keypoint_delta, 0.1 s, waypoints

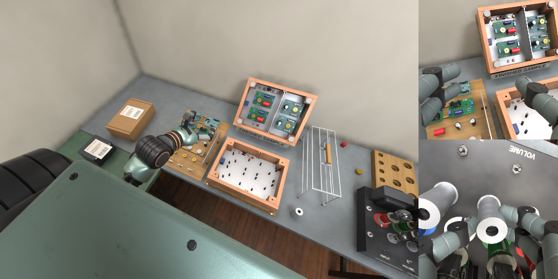R 744 693 30, -4 100 0, -99 -4 10, 18, tips 0 -17 143, 12 19 146, -12 17 146. L -16 487 402, 57 38 73, 76 10 -64, 59, tips 0 39 146, 12 -37 147, -12 -37 147. Base. Camera 1609, 0 83 56, 100 0 0

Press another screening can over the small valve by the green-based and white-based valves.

R499500501509500498496500499t500497500i500504500m500504500 L500501501503500497496500502t500500501i500500500m500500500 B500500500
